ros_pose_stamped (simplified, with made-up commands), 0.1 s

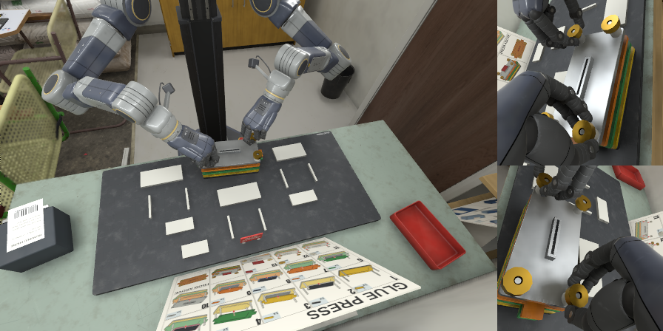R 492 -87 104, 0 0 -100, 38 93 0, 18, tips 14 29 124, 24 62 125, 5 62 125, -10 43 56, -22 42 51. L 438 77 105, 0 1 -100, -56 83 1, 18, tips 17 -28 124, 23 -60 125, 6 -61 125, -10 -41 57, -22 -41 51. Base. Camera 870 -79 654, -51 18 -84, 25 97 5
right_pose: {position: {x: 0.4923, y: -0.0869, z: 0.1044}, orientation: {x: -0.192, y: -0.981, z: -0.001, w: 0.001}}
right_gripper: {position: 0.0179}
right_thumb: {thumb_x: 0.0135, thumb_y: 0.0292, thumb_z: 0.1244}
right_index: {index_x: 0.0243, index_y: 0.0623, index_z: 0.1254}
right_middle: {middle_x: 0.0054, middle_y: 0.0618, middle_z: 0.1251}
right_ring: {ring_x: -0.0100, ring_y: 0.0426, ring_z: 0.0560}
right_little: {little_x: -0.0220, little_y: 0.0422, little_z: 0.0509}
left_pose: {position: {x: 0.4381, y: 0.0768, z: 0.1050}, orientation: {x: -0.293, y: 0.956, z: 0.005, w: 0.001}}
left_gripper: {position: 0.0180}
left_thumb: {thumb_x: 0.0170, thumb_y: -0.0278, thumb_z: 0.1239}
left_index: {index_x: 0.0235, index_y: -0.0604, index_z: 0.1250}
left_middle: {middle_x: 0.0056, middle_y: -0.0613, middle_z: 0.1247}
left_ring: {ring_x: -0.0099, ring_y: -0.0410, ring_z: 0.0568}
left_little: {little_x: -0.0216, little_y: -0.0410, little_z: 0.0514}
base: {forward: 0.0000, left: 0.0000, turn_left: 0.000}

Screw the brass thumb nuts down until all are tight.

right_pose: {position: {x: 0.4921, y: -0.0856, z: 0.1054}, orientation: {x: -0.191, y: -0.982, z: -0.002, w: 0.002}}
right_gripper: {position: 0.0031}
right_thumb: {thumb_x: 0.0193, thumb_y: 0.0603, thumb_z: 0.1124}
right_index: {index_x: 0.0215, index_y: 0.0472, index_z: 0.1196}
right_middle: {middle_x: 0.0056, middle_y: 0.0495, middle_z: 0.1190}
right_ring: {ring_x: -0.0102, ring_y: 0.0428, ring_z: 0.0559}
right_little: {little_x: -0.0215, little_y: 0.0418, little_z: 0.0511}
left_pose: {position: {x: 0.4397, y: 0.0772, z: 0.1056}, orientation: {x: -0.068, y: 0.998, z: 0.001, w: -0.001}}
left_gripper: {position: 0.0030}
left_thumb: {thumb_x: 0.0171, thumb_y: -0.0556, thumb_z: 0.1140}
left_index: {index_x: 0.0215, index_y: -0.0462, index_z: 0.1199}
left_middle: {middle_x: 0.0052, middle_y: -0.0486, middle_z: 0.1196}
left_ring: {ring_x: -0.0104, ring_y: -0.0425, ring_z: 0.0558}
left_little: {little_x: -0.0212, little_y: -0.0409, little_z: 0.0514}
